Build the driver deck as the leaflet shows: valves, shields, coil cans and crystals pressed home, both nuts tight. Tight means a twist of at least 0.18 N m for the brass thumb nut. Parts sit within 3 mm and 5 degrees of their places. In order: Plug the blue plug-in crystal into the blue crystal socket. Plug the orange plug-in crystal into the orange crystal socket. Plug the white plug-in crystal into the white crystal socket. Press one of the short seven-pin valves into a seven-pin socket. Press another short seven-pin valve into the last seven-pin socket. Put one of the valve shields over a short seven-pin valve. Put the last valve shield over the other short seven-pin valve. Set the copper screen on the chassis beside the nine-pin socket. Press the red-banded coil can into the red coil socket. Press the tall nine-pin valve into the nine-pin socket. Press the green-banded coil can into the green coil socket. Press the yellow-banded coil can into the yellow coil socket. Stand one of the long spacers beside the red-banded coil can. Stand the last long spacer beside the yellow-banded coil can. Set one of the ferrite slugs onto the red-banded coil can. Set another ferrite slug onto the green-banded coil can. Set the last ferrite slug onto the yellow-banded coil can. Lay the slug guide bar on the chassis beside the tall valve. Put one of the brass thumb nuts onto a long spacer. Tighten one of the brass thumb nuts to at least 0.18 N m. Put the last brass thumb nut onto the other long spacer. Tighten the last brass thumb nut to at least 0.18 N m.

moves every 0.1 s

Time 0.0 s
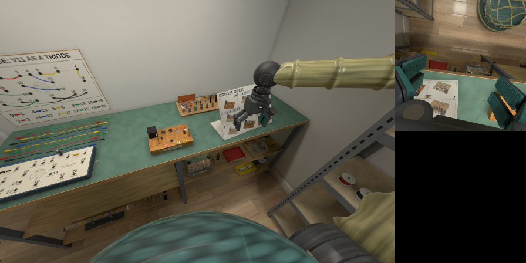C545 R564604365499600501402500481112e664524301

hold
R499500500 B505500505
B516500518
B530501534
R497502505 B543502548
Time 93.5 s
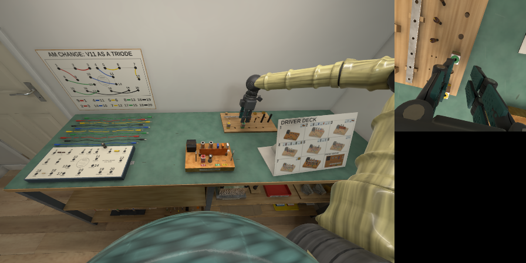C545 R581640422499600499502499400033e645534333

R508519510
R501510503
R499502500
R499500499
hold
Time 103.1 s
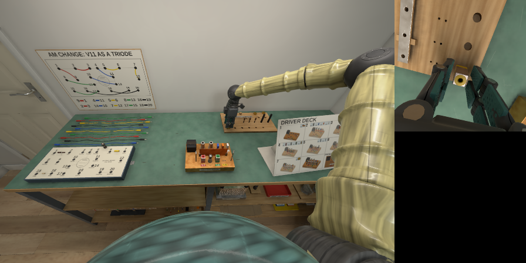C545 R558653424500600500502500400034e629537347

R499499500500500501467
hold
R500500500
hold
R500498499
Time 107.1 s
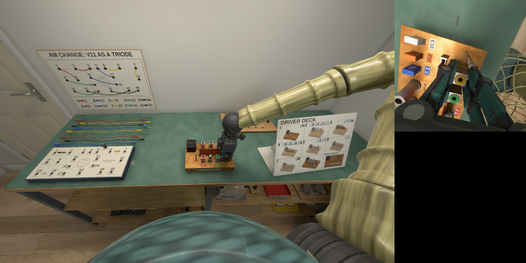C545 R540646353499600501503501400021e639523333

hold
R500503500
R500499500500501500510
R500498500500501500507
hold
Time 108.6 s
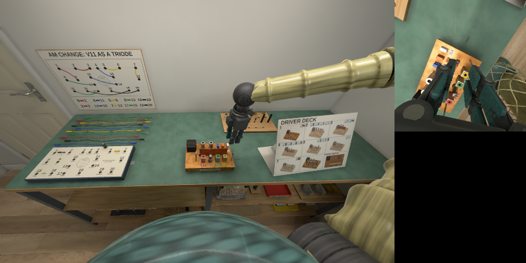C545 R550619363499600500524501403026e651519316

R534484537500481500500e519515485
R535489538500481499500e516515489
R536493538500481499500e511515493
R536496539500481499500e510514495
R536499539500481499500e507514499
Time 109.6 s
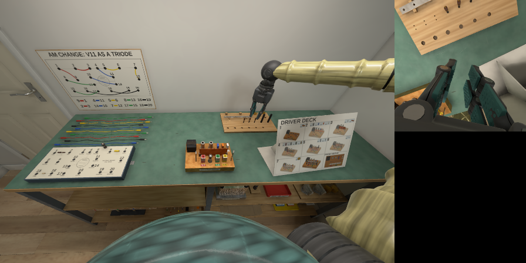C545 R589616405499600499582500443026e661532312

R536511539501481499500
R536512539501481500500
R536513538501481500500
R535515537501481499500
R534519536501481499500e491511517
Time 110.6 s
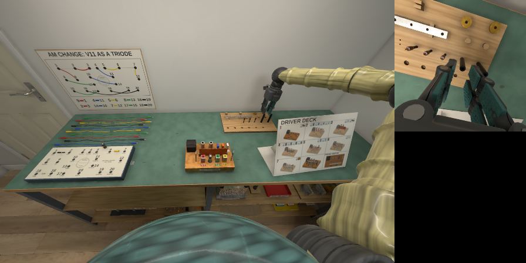C545 R621637439500600499600500502026e652543328

R503511503
R500504500
hold
hold
R500506500
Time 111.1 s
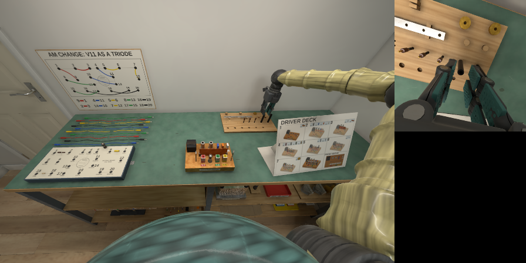C545 R622639440500600500600500502026e652544329

R500514500
R500521500501500501500
R500524500e501512503
R500520499e501510502
R499515499e500507502
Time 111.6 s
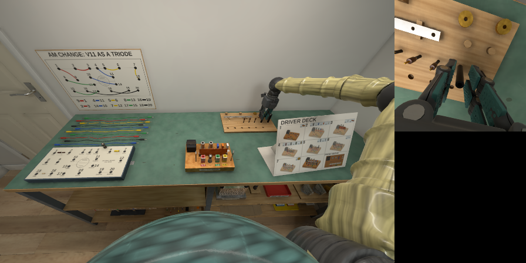C545 R622649440499600500600501502026e651549331

R499507500
hold
hold
R499499499501500500475
R499499499
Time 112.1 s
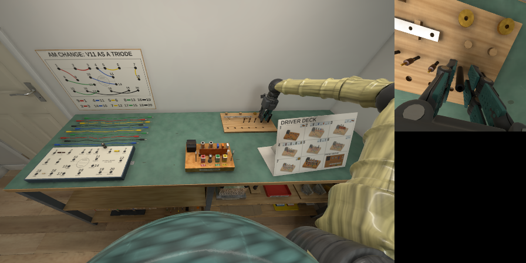C545 R622652440499600501600501502016e651550331

hold
hold
R499498500
R499490500
R498479499
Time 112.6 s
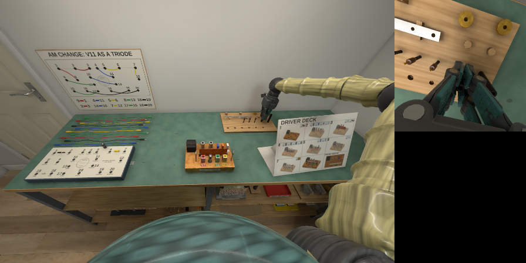C545 R622649440499600501600501502005e652549331

R492467494
R484460488
R475461481e507485487
R468467476e507487487
R463473473e506488488
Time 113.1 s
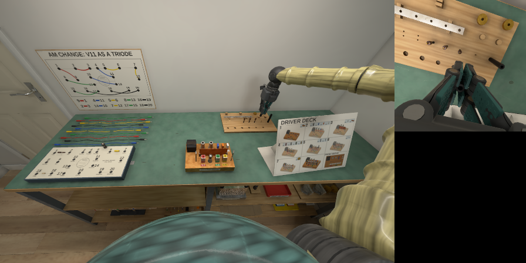C545 R610630431500600502600500502004e655541324

R461476471e504488490
R459478470e503489491
R458480469e502491493
R458483468
R458484468
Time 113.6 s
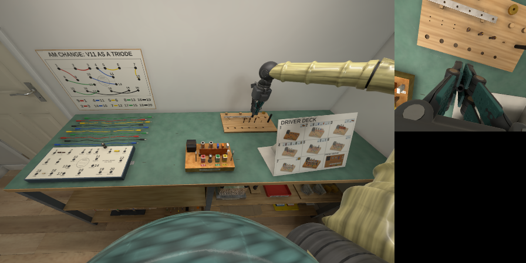C545 R588619414500600502600500502004e657535319

R458485469
R457486468
R456488468e493489503
R457489468e491490505
R457490468e489487506
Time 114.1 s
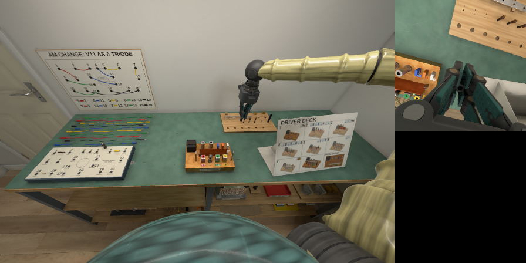C545 R565613397500600502600500502004e654528319

R456490468e487485507
R456492468e485485508
R456493467e482484510
R456494467e480483511
R456494468e477482512
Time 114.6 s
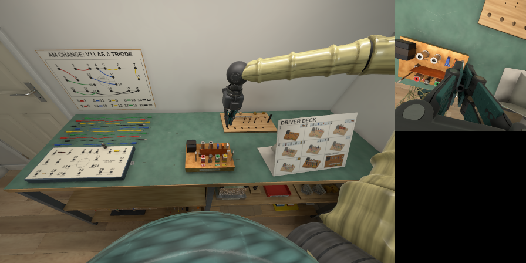C545 R541609380500600502600500502004e645519324

R456496468e475483513
R455497468499499501500e472482514
R456499467e469482515
R456502467e467483516
R457505468e464485517
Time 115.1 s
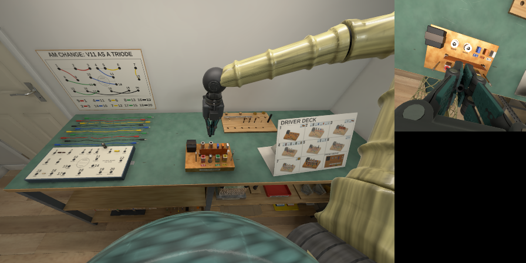C545 R518608362500600501600500503004e629509332

R459508471e463488517
R466511476e468492515
R475513481e474496513
R484513488e482499511
R491512493e488502508
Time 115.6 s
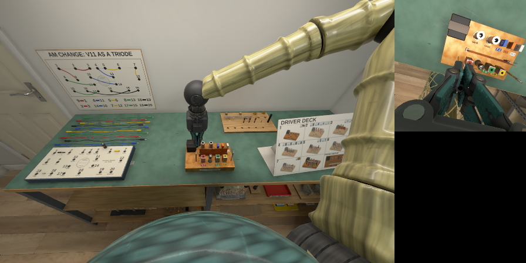C545 R504615352499600501600501503004e612504340

R496510497e494503505
R498506499e497503503
R499502500e499501501
Re500500500
hold
hold
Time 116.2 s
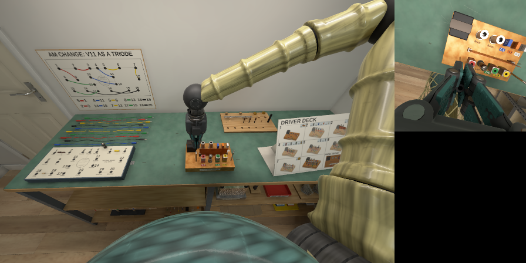C545 R503617351499600500600501503004e611505341

R499507500
R498513500
R499513500
R500510500
R500508499
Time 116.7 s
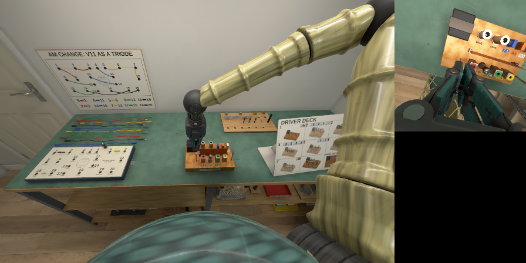C545 R503622351499600500600501503004e608506343

R500507499e497504504
R499504500e498503503
Re499501501
hold
hold
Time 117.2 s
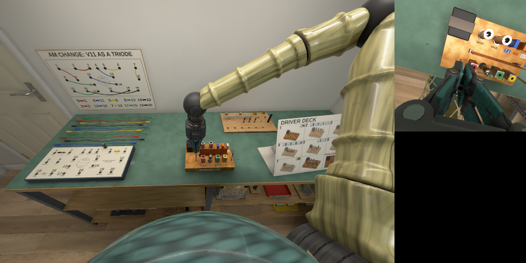C545 R503624351499600500600501503004e608507344

R500508500
R500518500
R499527500e490512512
R499532500e489515514
R500532500e489515513
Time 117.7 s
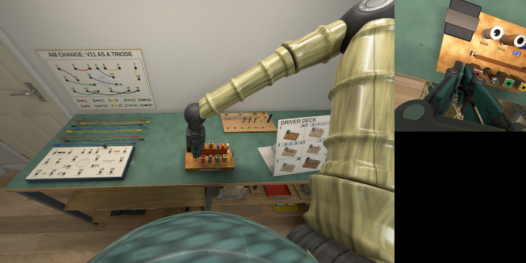C545 R503637351499600500600501503004e604512349

R500527500501500500500e490513511
R500519500e491509508
R499512500e494506505
R500505500
R500501500500501500512
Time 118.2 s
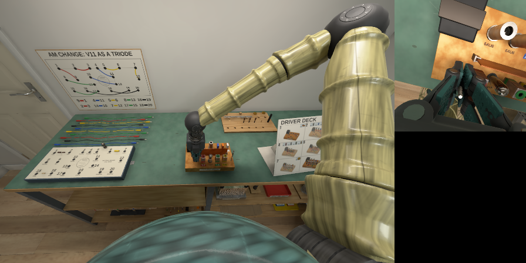C545 R503644352499600501600501502004e601516353

hold
hold
hold
R500498500
R500490500
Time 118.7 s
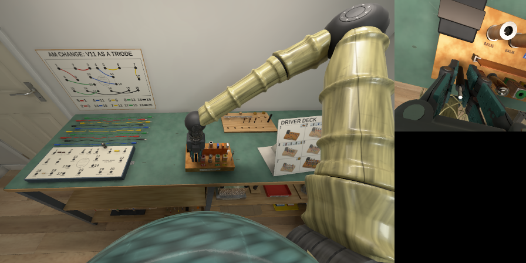C545 R503644352499600501600501502018e601516353

R499480500
R500469500e512486488
R504462502e518486484
R515463510e529489479
R526467518499500500508e538495476
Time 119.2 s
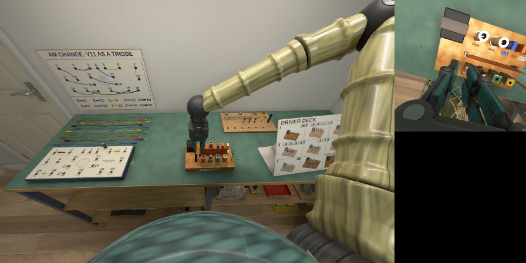C545 R508626355499600501600501502018e610509345

R536473524e544502476
R541479527e543508477
R543486529e541511478
R543489530e538512478
R544491530e533514480
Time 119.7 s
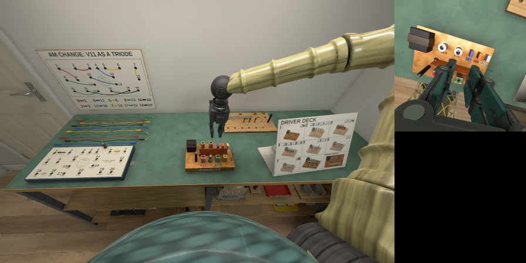C545 R530616370498600500600502502026e633514332

R545493530e531515481
R545495530e528515482
R545497530e524515484
R545499531e521515486
R544499531e519515487
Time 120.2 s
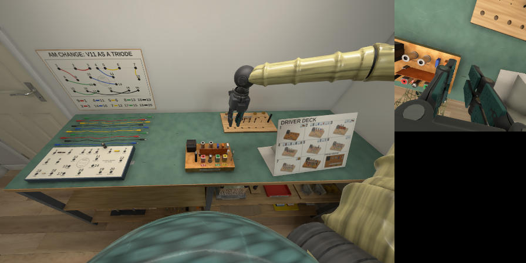C545 R555614386498600500600502502026e649522321

R545500530e517514488
R545501531e515513490
R545501531e512513492
R544503530e510512494
R545504530e508511496
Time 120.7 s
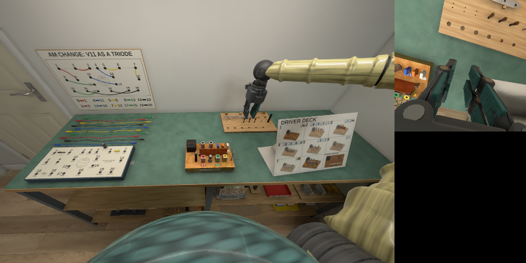C545 R579615403498600500600502502026e658530316

R545505531e506510498
R544506531e504510500
R544507530e502509502
R544509530500500498500e500508504
R544510530e498507506
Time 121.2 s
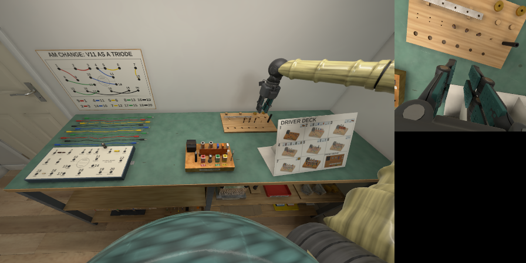C545 R604618420499600500600501502026e660536316

R543511530e497508508
R542513529
R542517529
R541520528
R537525525
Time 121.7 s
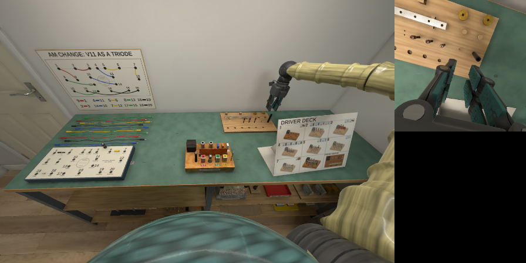C545 R627627435499600499600501502026e657540322

R531528521
R519526514e495514511
R508521507
R502511502
R499502500
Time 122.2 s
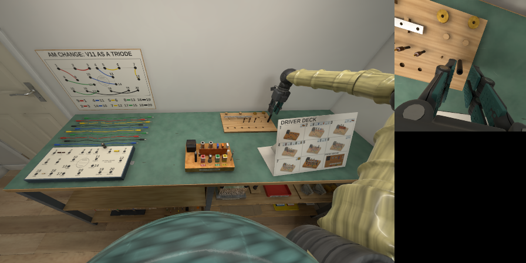C545 R634638440500600500600500502026e654546327

hold
hold
R499507499
R499516499
R499523500
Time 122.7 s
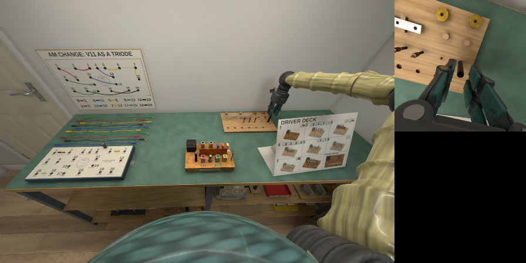C545 R634642440500600500600500502026e654546328

R499525500501500501500
R499522499
R499515499
R499508499
hold
